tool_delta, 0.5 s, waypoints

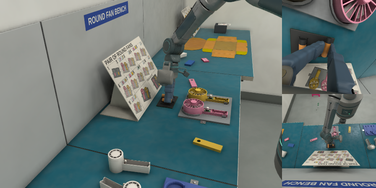R 110 561 1010, -11 95 -28, -33 -30 -89, 14. Base. Camera 594, -1 46 89, 100 3 0

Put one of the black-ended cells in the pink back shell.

R579531446500500499494 B500501500
